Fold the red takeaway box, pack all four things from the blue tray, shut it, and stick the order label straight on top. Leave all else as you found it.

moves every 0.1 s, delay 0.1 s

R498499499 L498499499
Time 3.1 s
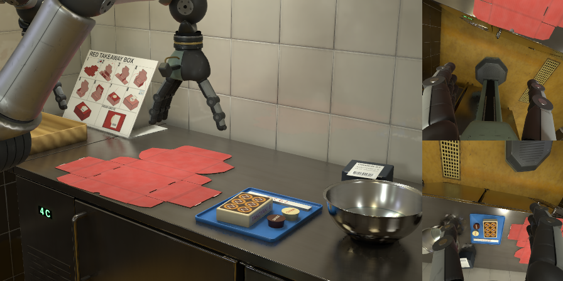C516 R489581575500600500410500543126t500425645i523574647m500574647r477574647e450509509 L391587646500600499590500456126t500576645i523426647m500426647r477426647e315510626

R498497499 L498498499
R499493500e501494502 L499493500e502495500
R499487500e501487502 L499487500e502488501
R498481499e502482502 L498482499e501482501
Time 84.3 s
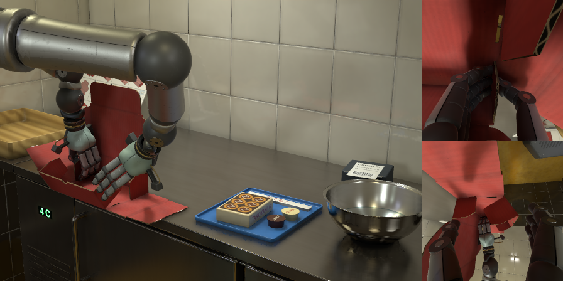C516 R445633628456569557427510432125t500428645i523571647m500571647r477571647e479541522 L408650692509598520421495561000t500509644i523494645m500493645r477494646e342543702

hold
R499501502
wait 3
Rt500498499i500502499m500503499r500503499
Rt500489494i500512495m500512495r500512495
Rt500478486i500523488m500523488r500523488
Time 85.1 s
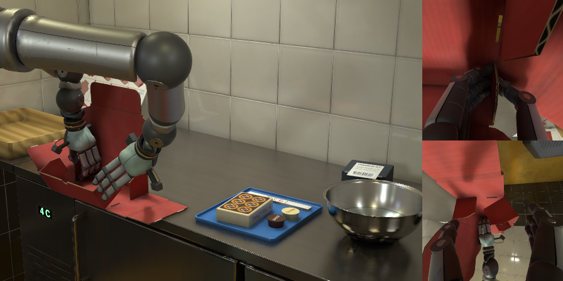C516 R445633628457569557427510432126t500427645i523571647m500571647r477571647e479541522 L408650692509598520421495561000t500509644i523494645m500493645r477494646e342543702

Rt500473482i500526485m500526485r500527485
Rt500478484i500521486m500521486r500522486
Rt500486489
hold
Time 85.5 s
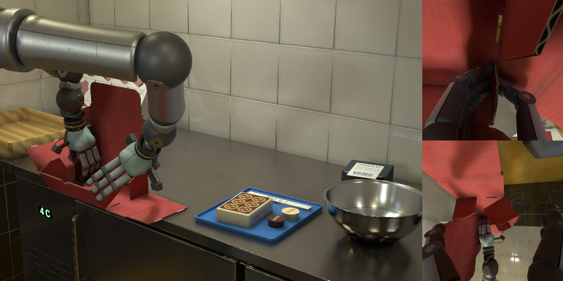C516 R445633628457569557427510432126t500404631i523597633m500597633r477598633e479541522 L408650692509598520421495561000t500509644i523494645m500493645r477494646e342543702

Ri500502498
R499500501
R493510508502500501500 Lt500482491i500509497m500508497r500509496
R484525518504500502500e505515525 Lt500480490i500510497m500509497r500510496
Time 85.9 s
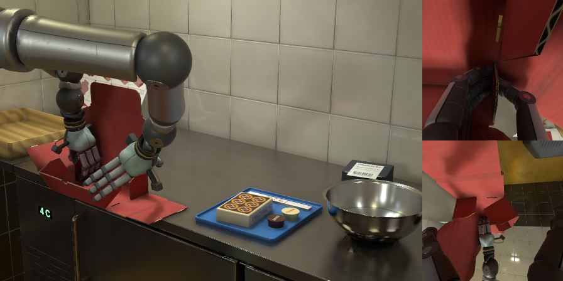C516 R445634629457569558427511432126t500398625i523602629m500602629r477602629e479541523 L408650692509598520421495561000t500509644i523494645m500493645r477494646e342543702

R480532523504499503500e506518534
R481529523503500502500 Lt500479490
R487520520501501502500
R494510517500503503500
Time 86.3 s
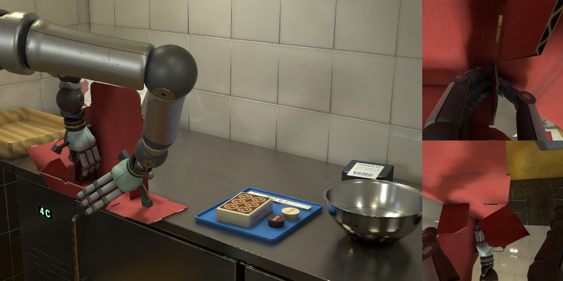C516 R437646638453564561427511432126t500397625i523602629m500602629r477602629e481549535 L408650692509598520421495561000t500509644i523494645m500494645r477494646e342544702

R503502516499505506500
R510497515499507509500
R513495517498507509500
R514494518497506509500
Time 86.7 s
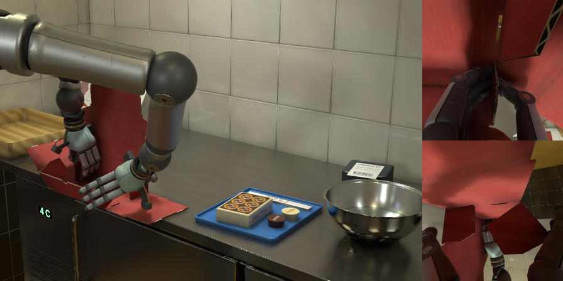C516 R439647644452560564421502438126t500397625i523602629m500602629r477603628e481552540 L408650692509598520421495561000t500509644i523494645m500494646r477494646e342544702

R510495516498502507500
R503497512499496504500
R495497511499490502500r500499500
R488497512499487501500
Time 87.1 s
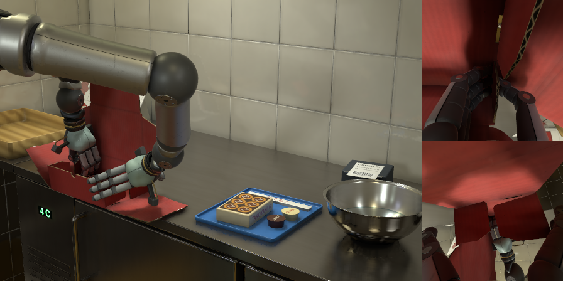C516 R442645650445557561423493437126t500397625i523602629m500602629r477603629e481553545 L408650692509598520421495561000t500509644i523494645m500494646r477494646e342543702

R489498510500490500500
R493499505500495500500
R497500502
Rt500502501i500499500r500499500
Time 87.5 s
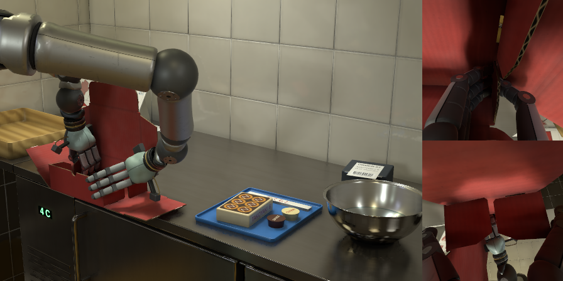C516 R439645652437557553432493427126t500397625i523602629m500602628r477601629e481553553 L407650692509598520421495561000t500509644i523494645m500494646r477494646e342543702

Rt500506505i500495503r500495503
Rt500509508i500492505r500492505
Rt500511509i500490506r500490506
Rt500512510i500489507r500489507
Rt500513509i500488508r500499500
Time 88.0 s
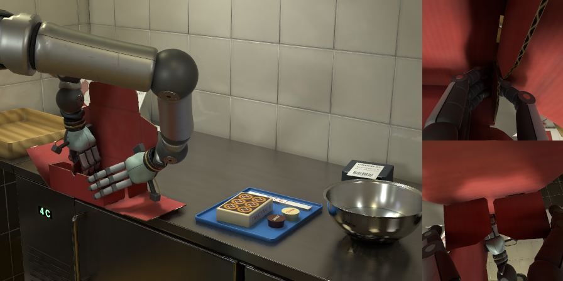C516 R439645652437557553432493427126t500404631i523595633m500602628r477594634e481553553 L407650692509598520421495561000t500509644i523494645m500494646r477494646e342543702

Rt500512508i500489507r500503498
Rt500502501i500499500m500499501r500498501
Rt500503502i500497501m500497503r500495503
R497499501m500496503
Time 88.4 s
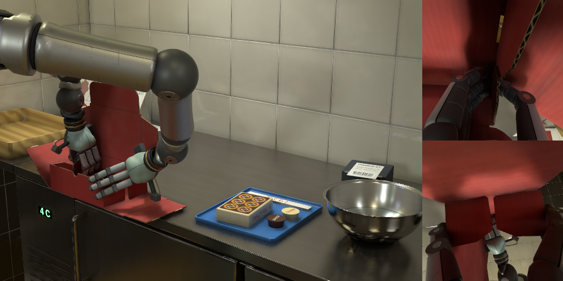C516 R439645653438557554431493428126t500411637i523589637m500603628r477591635e481553553 L408650692509598520421494561000t500509644i523494645m500494646r477494646e342543702

R497499500
R497499500r500498502
R497499499m500499501r500498501
hold
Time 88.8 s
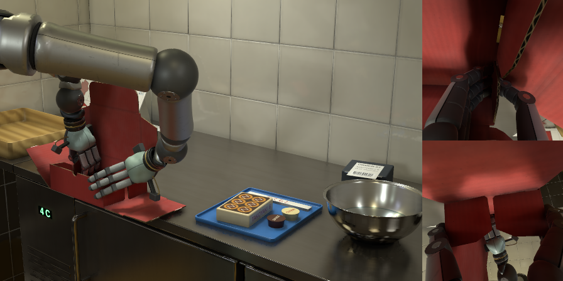C516 R439644652438557554431493428126t500411636i523588637m500600630r477590637e481553552 L407650692509598520421494561000t500509644i523494645m500494646r477494646e342543702

hold
R498501500 L498508501t500481490i500509497m500507496r500509496
R498502500 L498506501t500491497i500504499m500503499r500504499
R498502500 L498503501t500501500i500501500m500500501r500501500
R498502500 L498498501i500499500m500500501r500500499
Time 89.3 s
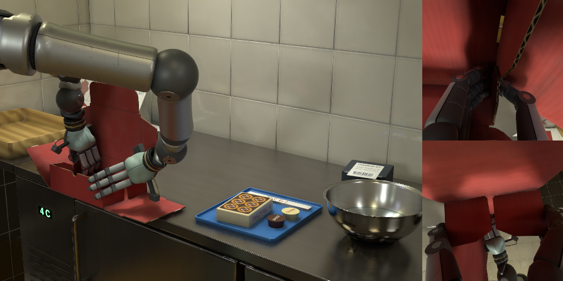C516 R439645652438557554431493428126t500411636i523588637m500601630r477589636e481553552 L407650692509598520421494561000t500509644i523494645m500494645r477494646e342543702

L497486500498503498500r500500499
R498500500 L495471499496505496500t500500499i500499499m500499499r500499499
L494457498496504496500t500501499i500499499m500498499r500498500e478475510
R497500499500500499500e499501503 L493451498495502497500t500504499i500495499m500494499r500493500e479471508
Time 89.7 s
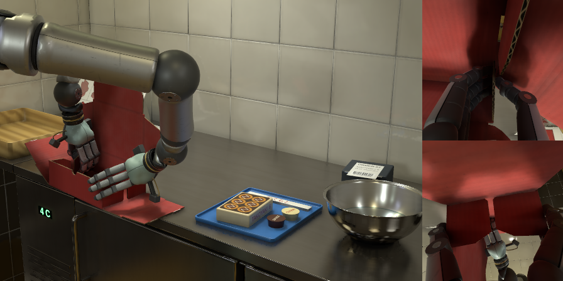C516 R439645652438557554431492428126t500411637i523587638m500601630r477590636e481553552 L407644693512598517423498564001t500512645i523492646m500493646r477493645e337540705

Rt500501501i500499500r500499501e500499505 L489453500492502496500t500508500i500490501m500491501r500490501
Rt500499500i500501500m500501500r500500499 L483458503490502494500i500491501m500492501
Rt500499499i500501499m500501499r500501499 L471465508488501491500t500505500i500495501m500494501
Rt500499499i500502499 L462471513486501489500t500502500i500498501
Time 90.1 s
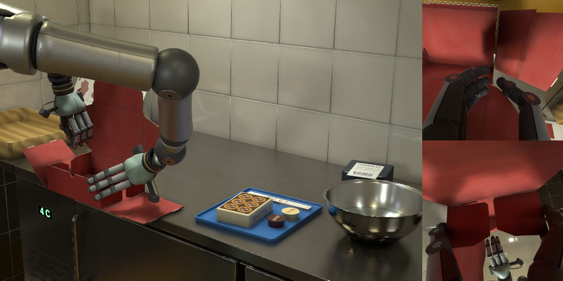C516 R438645652438557554431493428126t500410637i523588637m500601630r477591635e481553552 L402624693519598506426510566014t500518645i523484646m500486646r477485646e322529709

Rt500499499i500501499r500501500 L458484518485502488500
Rt500499499i500502499r500502500 L459496522485502487500
Ri500501499r500501500 L460508526486501487500e434515488
Ri500501499 L463515528486501487500e449513486
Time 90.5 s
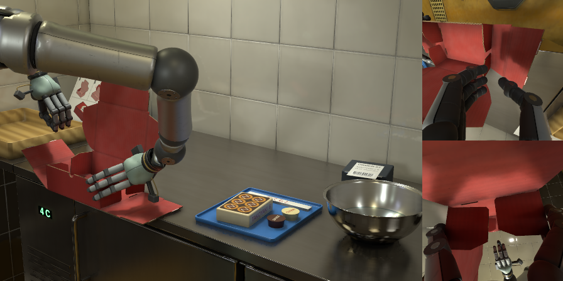C516 R438646652438558554431493428126t500408635i523590636m500602629r477594634e481553552 L386616700536592486432536563019t500520645i523482647m500483647r477483646e288532709

L471520523487502488500
L481523516488501488500
L489528509489501488500
Ri500499500 L493531504490501489500
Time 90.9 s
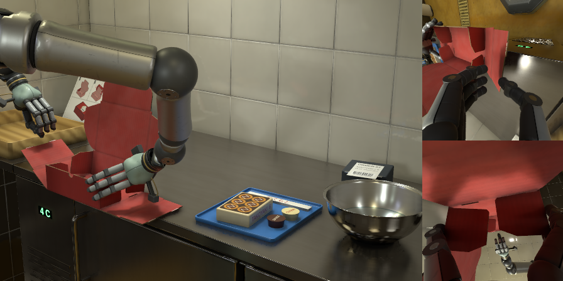C516 R438646652438558554431493428126t500407634i523591635m500602629r477595634e481552553 L374624709552579468442560555019t500520645i523482647m500483647r477483646e271538703

Rr500498501 L497521501494500493500
R500499499t500502501
hold
Rr500498501
